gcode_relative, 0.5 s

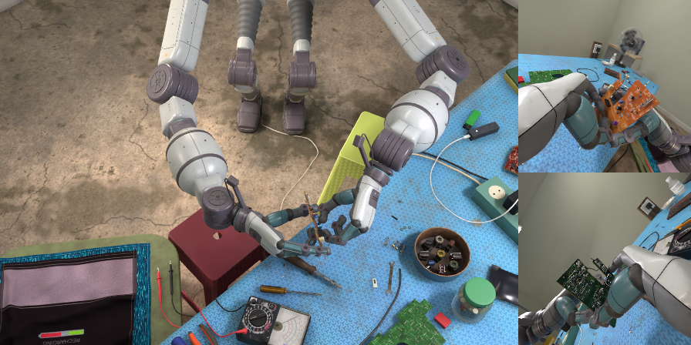R 1033 140 123, -20 98 -2, 97 20 11, 70, tips 20 -7 153, 21 117 156, 8 49 133. L 1021 152 109, 21 -77 -60, -97 -24 -3, 8, tips 24 -36 134, 27 -75 135, 8 -54 92. Camera 1746 44 1397, -56 -3 -83, -6 100 0

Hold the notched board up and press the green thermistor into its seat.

T1 G91 G1 X0.0 Y0.0 Z0.0 A0.0 B0.0 C0.0 S54.7
T2 G91 G1 X-4.8 Y17.6 Z4.2 A-1.8 B3.4 C3.1 S3.5
T2 M100 (thumb) 0.4 -6.2 -1.5
